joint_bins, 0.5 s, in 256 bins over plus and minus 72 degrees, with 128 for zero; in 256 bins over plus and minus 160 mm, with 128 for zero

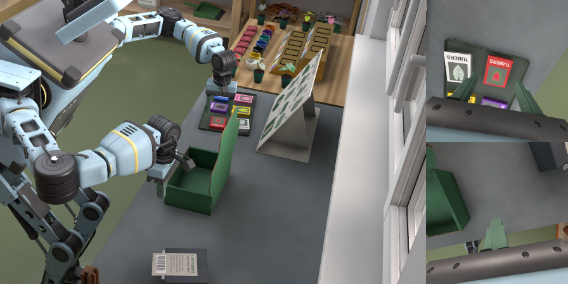R joints 116 48 -86 111 87 -92 65, 483 -216 132, 1 0 -100, -2 -100 0, 0. L joints 112 66 -90 101 85 -82 -47, 498 395 70, 0 0 -100, -99 -14 0, 71. Torso joints 357. Base. Camera 862 -1343 1108, -18 81 -55, 96 26 8

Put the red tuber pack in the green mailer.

128 128 128 128 128 128 128 0 120 125 126 124 123 137 128 165 128 128 128 128
